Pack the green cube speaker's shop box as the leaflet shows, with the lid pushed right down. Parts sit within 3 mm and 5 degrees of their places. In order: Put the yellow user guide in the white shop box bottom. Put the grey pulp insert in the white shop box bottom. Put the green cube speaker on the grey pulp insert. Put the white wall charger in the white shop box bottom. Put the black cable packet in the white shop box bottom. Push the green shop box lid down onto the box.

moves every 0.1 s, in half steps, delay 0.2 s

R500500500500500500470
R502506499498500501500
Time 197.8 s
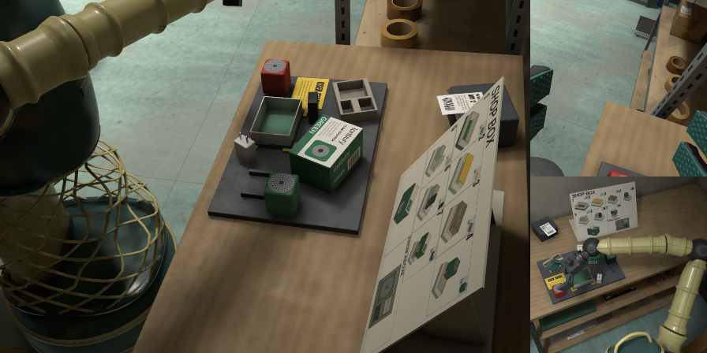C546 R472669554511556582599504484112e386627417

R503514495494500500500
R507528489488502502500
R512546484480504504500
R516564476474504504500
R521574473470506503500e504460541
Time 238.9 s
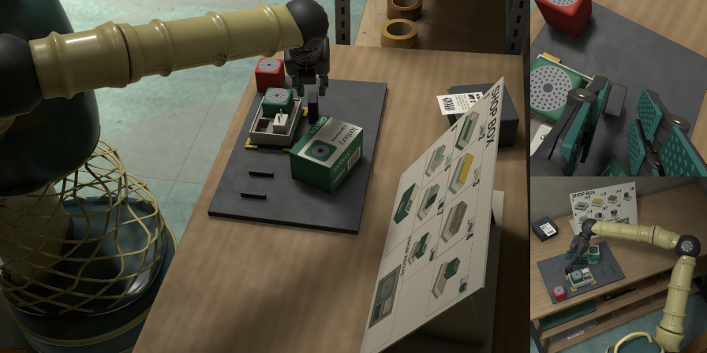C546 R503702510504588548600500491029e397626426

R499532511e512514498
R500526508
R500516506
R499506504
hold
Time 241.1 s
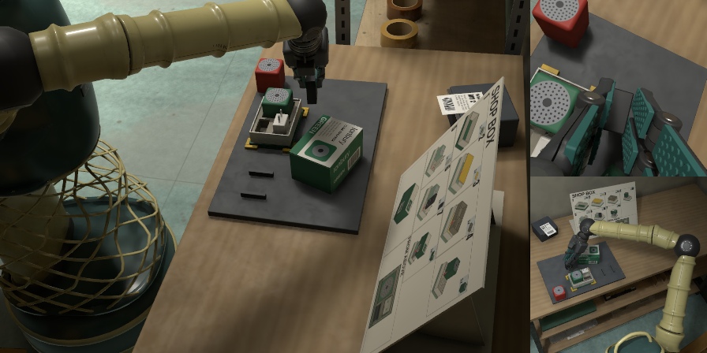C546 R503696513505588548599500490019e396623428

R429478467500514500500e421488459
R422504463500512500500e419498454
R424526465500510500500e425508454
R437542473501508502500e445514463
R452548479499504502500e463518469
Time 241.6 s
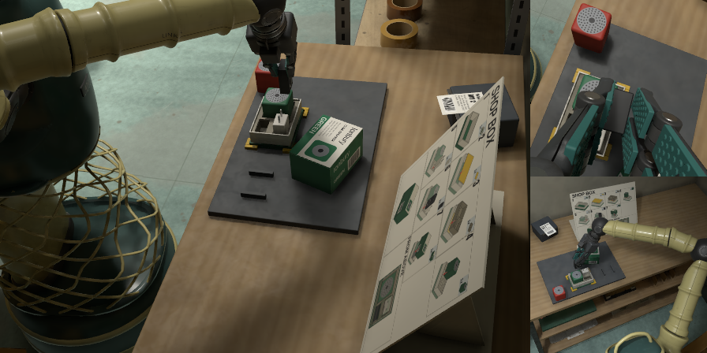C546 R488687506511587547598499479019e378619420

R469540487
R483528493
R493514496
hold
hold
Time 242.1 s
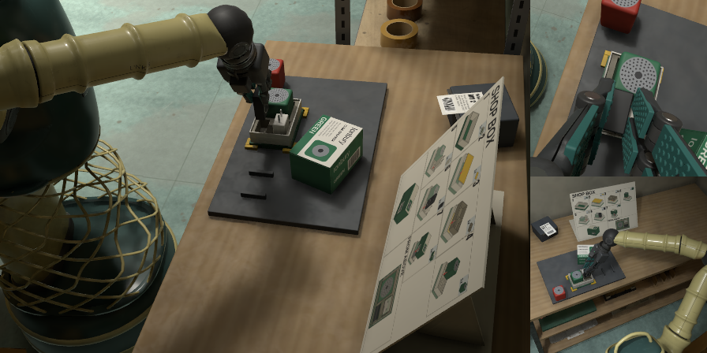C546 R476697501512588547597500475019e369623413

hold
R501506502
R500514500502502499500
R500524500
R500530500
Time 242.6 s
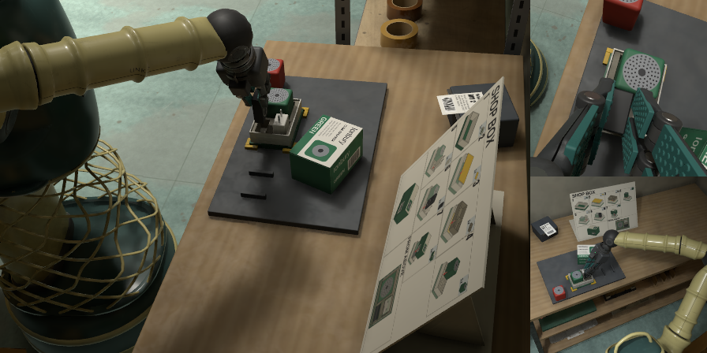C546 R476698501512588547597500475019e369623412

R500530500
R500528500e508512493
R499528502
R499526502
R500520500
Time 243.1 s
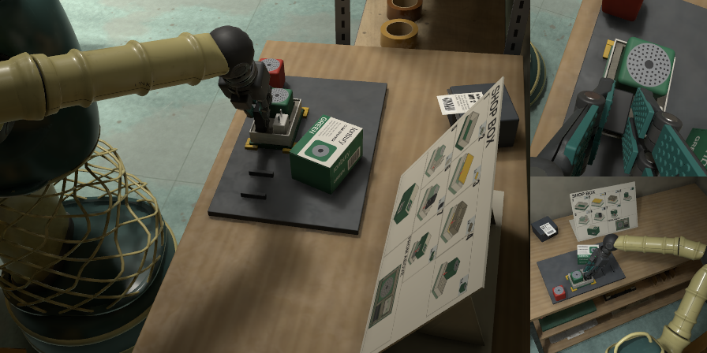C546 R476706501512587547597500475019e370625411

R500512500
R500506500
hold
hold
R501504502500500500510
R501504502500500500507
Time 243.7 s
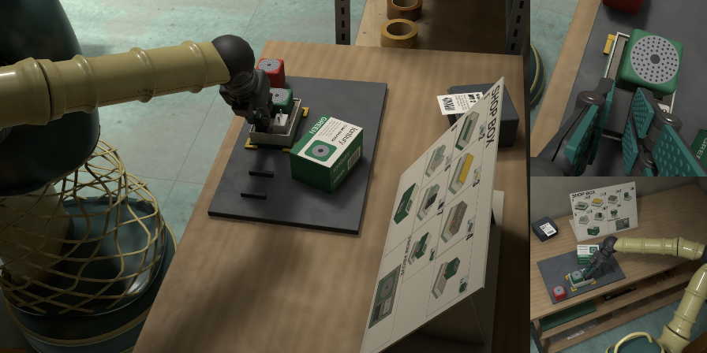C546 R476710501513587547597500475019e371626411

hold
hold
R498496501
R499492498
R501482496
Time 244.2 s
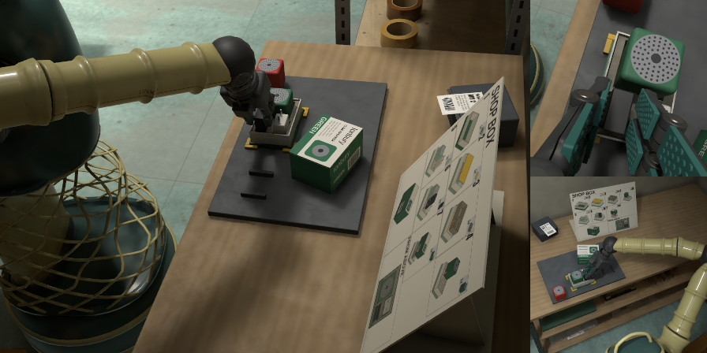C546 R476710501512587547597500475026e372626411

R503470491500502500500
R515462481500506500500e489498497
R527460467500510500500e491498497
R544464451500516500500e494496502
R557472441500522500500e502494506
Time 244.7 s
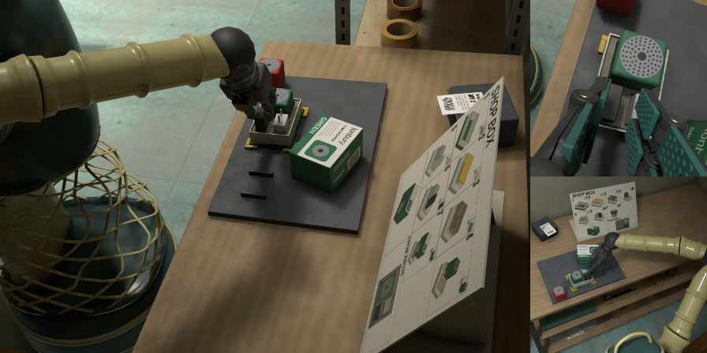C546 R478703497514587547596500472026e369625411

R568478433500526500500e509494508
R571480430498526501500e514494510
R568482433498524501500
R560482442499522498500
R547486454499518498500
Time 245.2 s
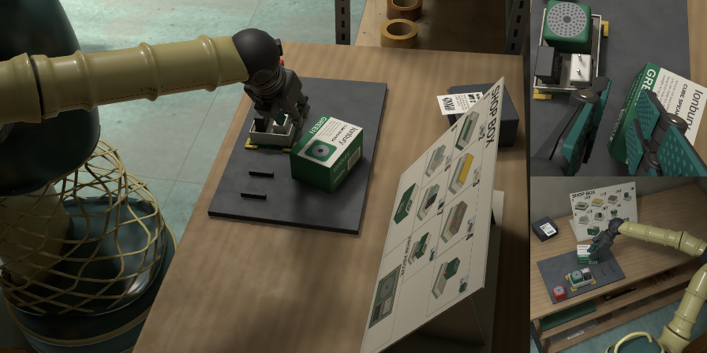C546 R492697482522587544589501455026e370624412

R530490468498512499500
R516494485498508499500
R507498496
hold
R500500500500500500500
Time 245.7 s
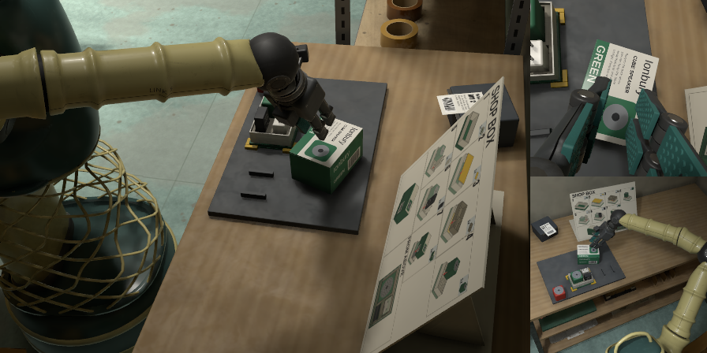C546 R503694471528587540582500442026e373623415

hold
R499502504500500500540
R502506506500500500540
R505512509500500500540e510508497
R507520510500500500540
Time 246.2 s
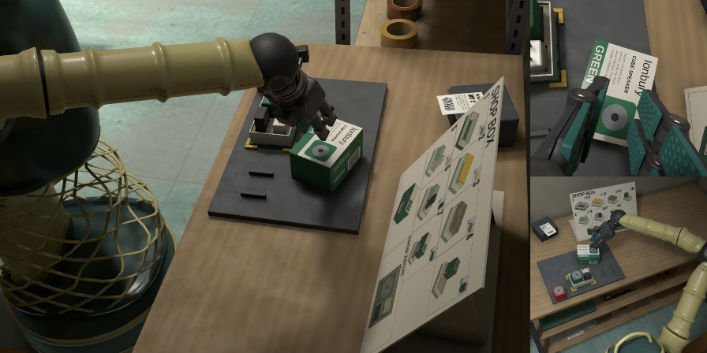C546 R503694471528587540582500442038e373623415

R508526512500498500538
R509528516
R508530519
R509532516
R508534514
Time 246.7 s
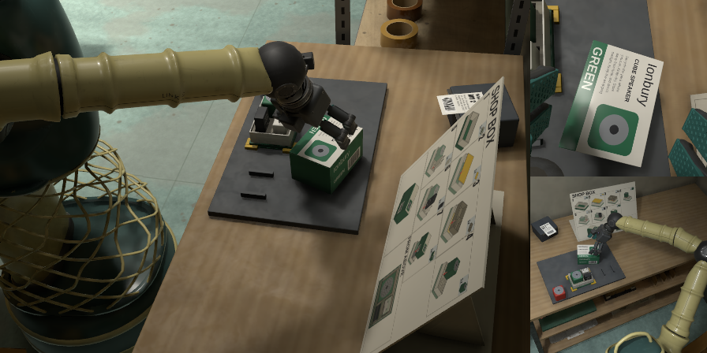C546 R506701474528587540582500443106e377624415

R509538516e521512500
R507538515
R505536511
R504528507
R504516507
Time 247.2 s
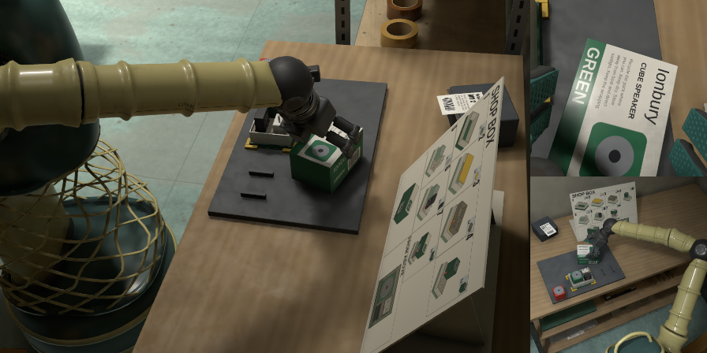C546 R508711477528587540582500443106e383626416

R501506504
hold
hold
hold
R501500502500498500481
hold
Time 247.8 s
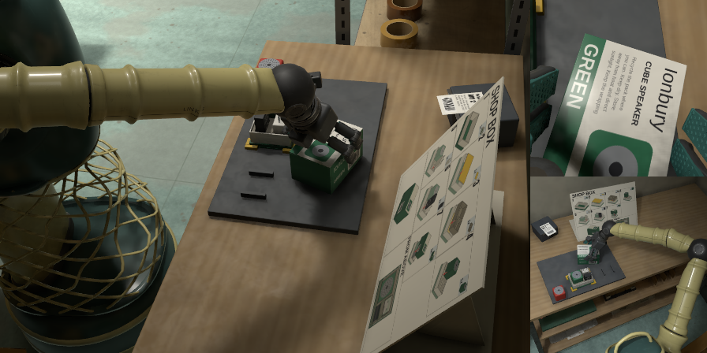C546 R509714478528587540582500443106e385627417

R500500500500500500500
hold
hold
hold
R501498502
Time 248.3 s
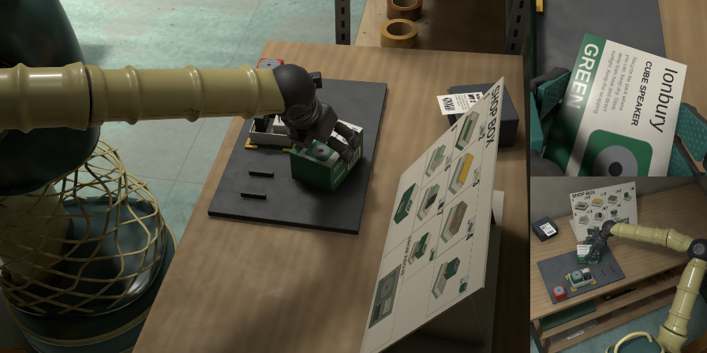C546 R509714478528587540582500443090e385627417

R499494502
R499484502
R500466500500498500500
R500446500500496500500e490494501
R499426502500492500500e485492500
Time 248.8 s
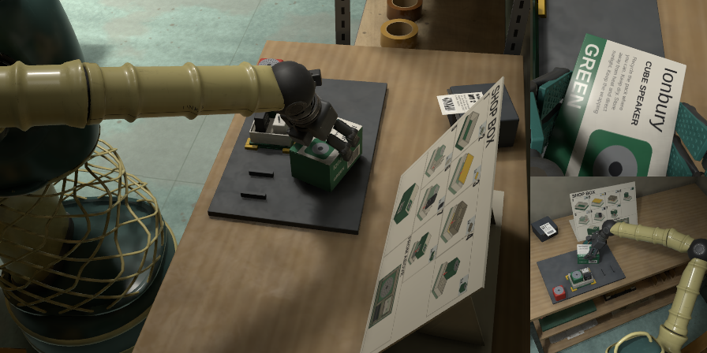C546 R509712478527587540583500444089e384626417

R494418508500488500500e487488504
R484424522500484500500e489486503
R472442538498482501500e489488503
R456466555500482500500
R444490571500482500500
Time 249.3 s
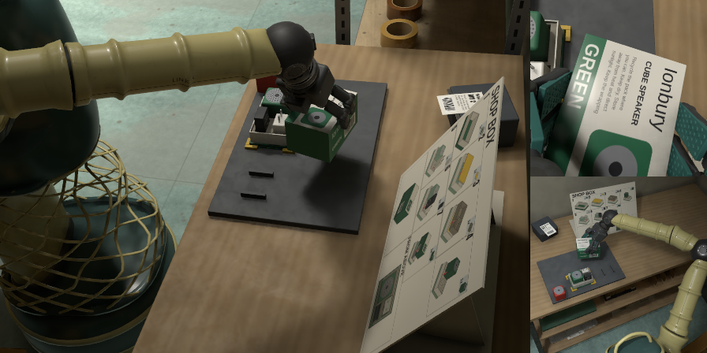C546 R506693481523587543588500452089e381624418

R437502580500480500500
R433506583500480500500e490492501
R439508575501484502500e494496500
R450508561501486502500
R462506547501488502500
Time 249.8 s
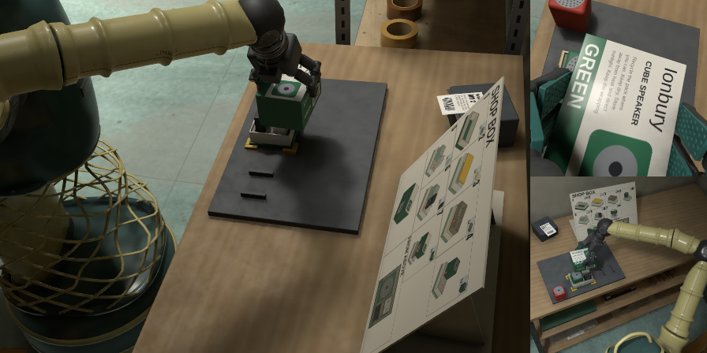C546 R491691501516588546595499468089e377620419

R476502530502492499500
R490500514
hold
R501498502501500502500
hold
